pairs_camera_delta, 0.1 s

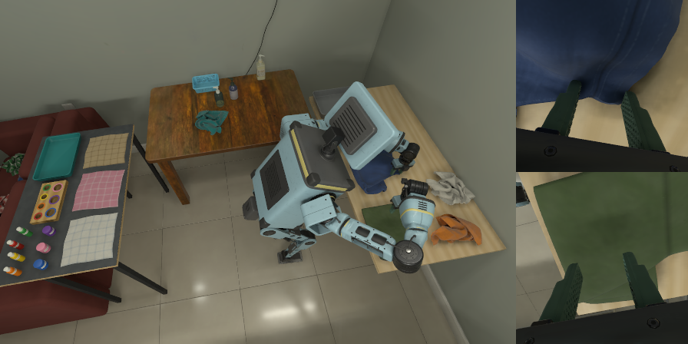R 677 184 1315, 5 55 84, 99 -16 5, 44. L 831 2 1627, 4 55 84, 99 -16 5, 44. Base. Camera 2207, -4 -55 -83

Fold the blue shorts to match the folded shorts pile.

R: position x=+0 y=+0 z=+0 | L: position x=+0 y=+2 z=+3 rotation rx=+0.0 ry=+0.1 rz=-0.1
